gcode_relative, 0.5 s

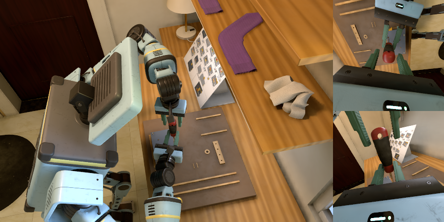R 419 11 200, 33 94 -6, 94 -33 1, 26. L 421 17 273, 1 0 -100, -94 34 -1, 50. Base. Camera 370 -632 1152, 3 63 -78, 99 -14 -7

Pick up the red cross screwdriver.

T1 G91 G1 X0.0 Y0.0 Z0.0 A0.0 B0.0 C0.0 S14.0
T2 G91 G1 X-0.3 Y0.4 Z-35.8
